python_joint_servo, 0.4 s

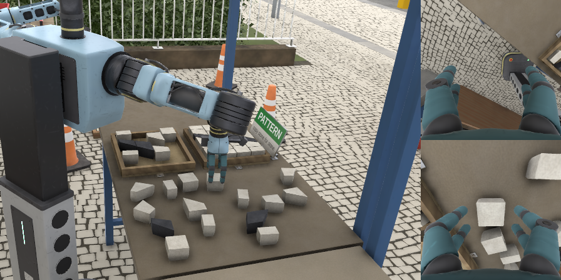R joints 59 87 -84 129 -108 72 5, 330 -326 900, 0 0 -100, -77 -64 0, 77, tips 19 -46 131, 19 46 131, -19 46 131, -19 -46 131. L joints 107 95 -93 121 -84 102 -63, 352 404 1090, 0 0 -100, 0 -100 0, 112, tips 19 66 131, 19 -66 131, -19 -66 131, -19 66 131. Torso joints 755. Base. Camera -761 -1058 1646, 74 52 -44, 60 -80 7
right.servo_j([1.022, 1.522, -1.463, 2.259, -1.884, 1.255, 0.091])
right.gripper.move(0.077)
right.move_thumb(0.019, -0.046, 0.131)
right.move_index(0.019, 0.046, 0.131)
right.move_middle(-0.019, 0.046, 0.131)
right.move_ring(-0.019, -0.046, 0.131)
left.servo_j([1.861, 1.666, -1.622, 2.117, -1.468, 1.785, -1.108])
left.gripper.move(0.112)
left.move_thumb(0.019, 0.066, 0.131)
left.move_index(0.019, -0.066, 0.131)
left.move_middle(-0.019, -0.066, 0.131)
left.move_ring(-0.019, 0.066, 0.131)
torso.move(0.755)
base.move(0.000, 0.000, 0.000)

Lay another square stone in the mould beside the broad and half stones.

right.servo_j([0.987, 1.492, -1.486, 2.226, -1.927, 1.214, 0.102])
right.gripper.move(0.049)
right.move_thumb(0.019, -0.031, 0.131)
right.move_index(0.019, 0.032, 0.131)
right.move_middle(-0.019, 0.032, 0.131)
right.move_ring(-0.019, -0.032, 0.131)
